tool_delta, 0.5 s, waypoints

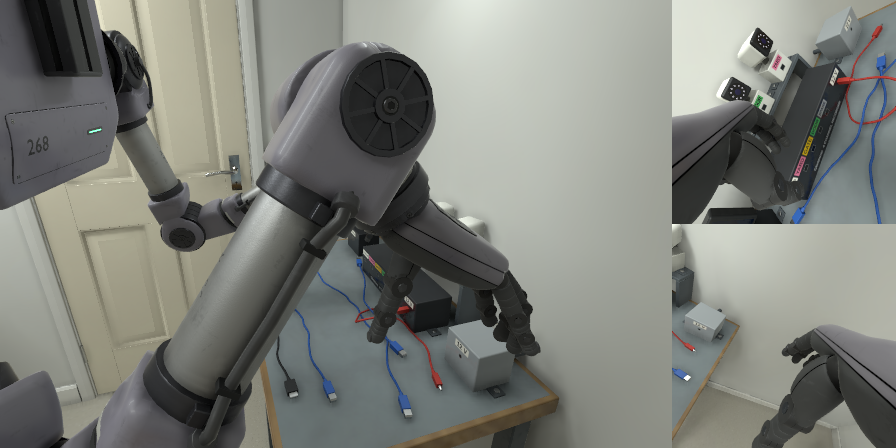R 97 218 282, 0 100 0, 99 0 12, 96, tips 15 -12 123, 26 105 124, 5 106 125, -16 106 122, -40 102 103. L 51 359 833, 7 97 23, -97 2 24, 46, tips 15 -17 124, 23 -77 126, 5 -77 125, -11 -40 66, -27 -38 60. Base. Camera 514, 0 37 93, 100 0 0

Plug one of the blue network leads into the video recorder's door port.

R500500500 L408517617487516433500t500500500i500500500m500500500r500499500l500500500
